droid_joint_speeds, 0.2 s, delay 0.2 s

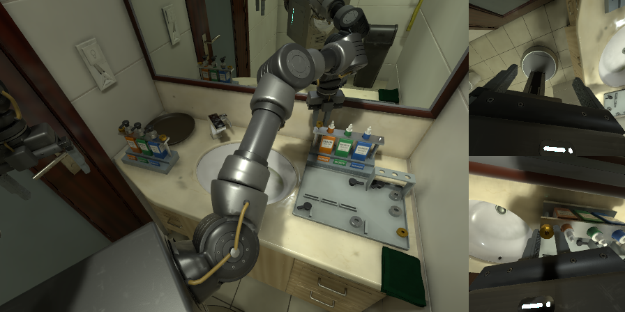R joints 132 46 97 55 73 45 -161, 309 -803 169, 0 -1 -100, -58 -81 0, 27. L joints 155 -3 -114 97 -49 61 -161, 387 -23 343, 0 0 -100, 0 -100 0, 110. Torso joints 612. Base. Camera -101 -212 690, 62 -33 -71, -54 -84 -9

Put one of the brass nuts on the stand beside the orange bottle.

[-0.01, -0.01, -0.01, 0.02, 0.00, -0.02, -0.01, 0.81, 0.00, 0.00, 0.00, 0.00, 0.00, 0.00, 0.00, 0.00, 0.000, 0.000, 0.000, 0.00]
